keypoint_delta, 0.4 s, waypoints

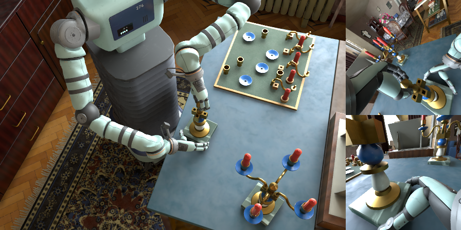R 14 1244 598, 36 64 68, 88 1 -48, 81, tips 21 -24 96, 19 97 99, 7 97 102. L 33 1042 638, 0 100 1, -53 -1 85, 21, tips 13 -22 104, 20 -56 105, 5 -57 105. Base. Camera 1258, -5 87 50, 100 6 0

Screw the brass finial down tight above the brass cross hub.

R499503500500501500501499501t489509504i498475506m500483503 L502501500529501489471500509t500494499i500503499m500503499 B500500500
